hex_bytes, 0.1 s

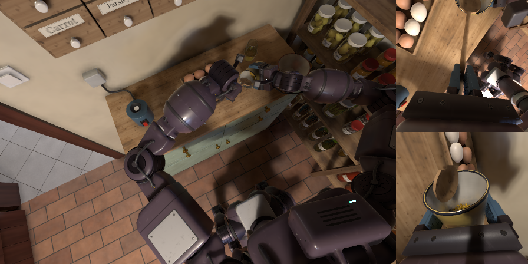R 210 706 497, -63 53 57, -16 -81 57, 80. L 76 608 352, 18 96 22, 75 1 -66, 11. Camera 810, -6 95 31, 100 6 0

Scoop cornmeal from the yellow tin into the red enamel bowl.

8018008018008008003BE8678057F47FE793800FFF
